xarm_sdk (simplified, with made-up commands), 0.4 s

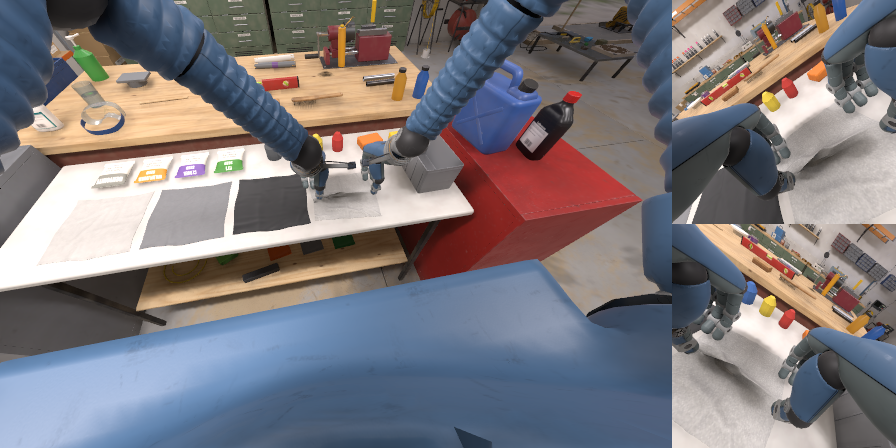R 695 -272 859, 1 0 -100, 100 1 1, 49, tips 26 37 198, 38 113 200, 7 112 200, -22 111 193. L 705 -67 852, 2 -1 -100, -100 6 -2, 31, tips 27 -47 198, 37 -104 200, 7 -103 199, -22 -103 194. Camera 94 -17 1474, 57 -11 -81, -19 -98 0
right.set_servo_cartesian([695.5, -271.9, 859.3, 179.3, -0.2, 90.9])
right.set_gripper_position(272)
right.move_thumb(25.7, 37.2, 198.2)
right.move_index(37.6, 112.9, 199.6)
right.move_middle(7.0, 111.6, 199.7)
right.move_ring(-21.7, 111.5, 193.5)
left.set_servo_cartesian([705.4, -67.0, 852.5, -179.1, -0.2, -93.3])
left.set_gripper_position(170)
left.move_thumb(26.5, -46.6, 197.5)
left.move_index(36.9, -103.5, 199.9)
left.move_middle(7.2, -102.7, 199.5)
left.move_ring(-21.7, -103.3, 193.9)

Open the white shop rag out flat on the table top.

right.set_servo_cartesian([694.6, -272.3, 859.5, 179.3, -0.2, 90.9])
right.set_gripper_position(267)
right.move_thumb(26.7, 37.9, 198.2)
right.move_index(36.9, 112.9, 200.2)
right.move_middle(6.9, 112.4, 200.3)
right.move_ring(-21.7, 112.9, 193.4)
left.set_servo_cartesian([706.0, -67.0, 849.1, -179.1, -0.3, -93.3])
left.set_gripper_position(174)
left.move_thumb(26.1, -45.3, 197.5)
left.move_index(36.8, -103.2, 199.8)
left.move_middle(7.3, -103.0, 199.6)
left.move_ring(-21.7, -103.8, 194.0)
